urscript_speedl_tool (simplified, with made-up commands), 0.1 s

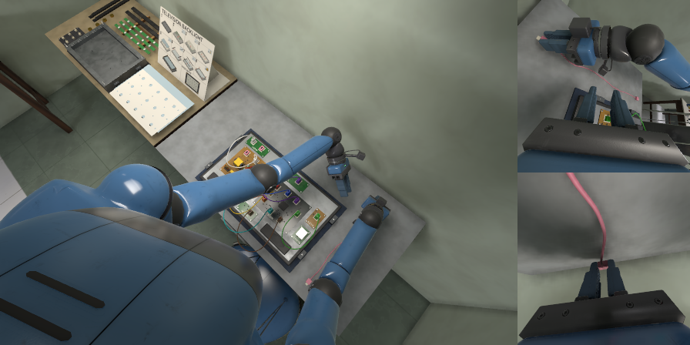R 451 1120 338, 48 71 52, -73 0 68, 17. L 283 1004 344, 29 61 -74, -55 -53 -65, 28. Base. Camera 1155, -5 92 39, 100 6 0

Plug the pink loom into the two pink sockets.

right: speedl(in_tool([-0.032, -0.079, -0.064, -0.06, -0.08, 0.22]), a=5)
right: rq_move(255)
left: speedl(in_tool([0.107, 0.076, 0.117, -0.37, -0.27, 0.83]), a=5)
left: rq_move(180)
set_base([0.000, 0.000, 0.00])
